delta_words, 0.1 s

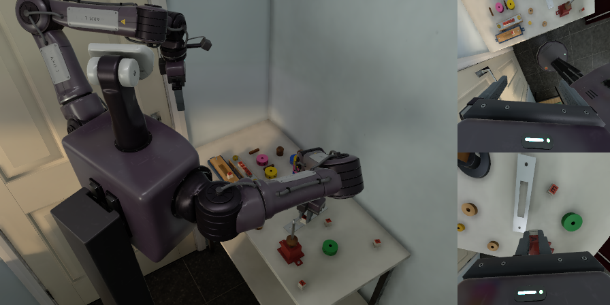R 213 1130 846, 0 100 0, 78 0 -62, 17. L -171 642 928, 0 100 0, 9 0 -100, 110. Base. Camera 1227, -4 69 73, 100 5 0

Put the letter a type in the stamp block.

R left 43 down 1 away 22 ccw 17 close 17 L right 0 tipaway 0 B500500500
